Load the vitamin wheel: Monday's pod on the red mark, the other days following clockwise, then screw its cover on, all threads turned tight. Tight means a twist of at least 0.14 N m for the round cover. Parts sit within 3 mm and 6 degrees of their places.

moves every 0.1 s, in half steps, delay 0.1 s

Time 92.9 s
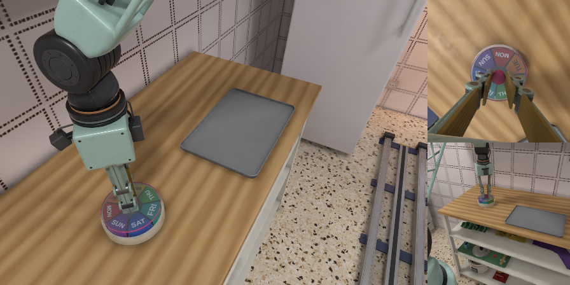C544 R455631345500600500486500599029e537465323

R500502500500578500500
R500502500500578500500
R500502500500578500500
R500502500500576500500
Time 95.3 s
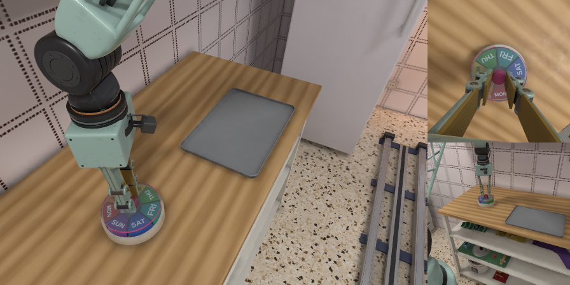C544 R455631345500600500499500400029e537464323

hold
R500500500500500500500
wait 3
R500500500500500500512
hold
hold
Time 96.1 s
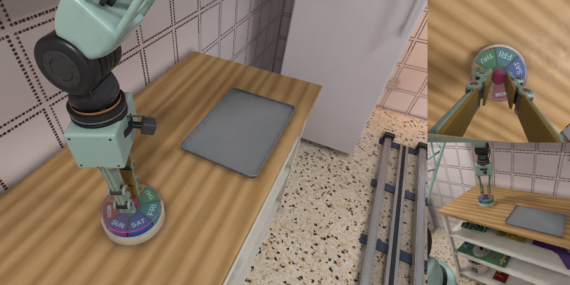C544 R455631345500600500498500400030e537464323

hold
R500500500500498500500
R500500500500484500500
R498500501500464500500
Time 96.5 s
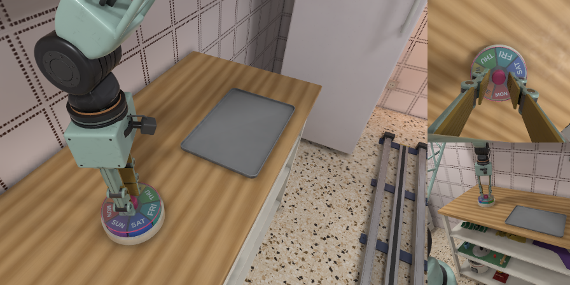C544 R455631345500600500503500400041e537464323

R498500501500444500500
R500500500500430500500
R502500499500422500500
R500500500500420500500
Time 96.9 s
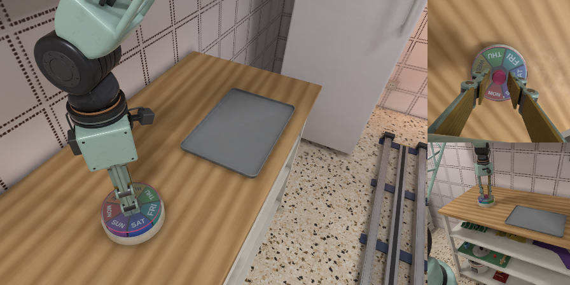C544 R455631345500600500550500413041e537464323

R500500500500420500500
R500500500500420500500
R500500500500420500500
R498500501500420500500
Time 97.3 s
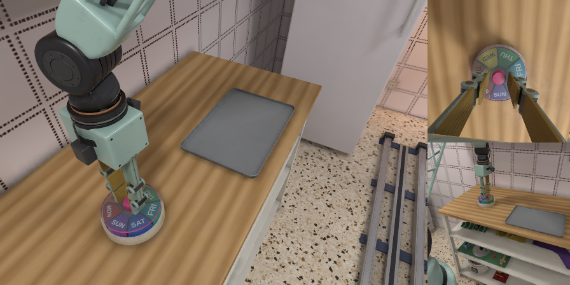C544 R455631345500600500590500456041e537464323

R500500500500420500500
R500500500500420500500
R500500500500420500500
R500500500500422500500
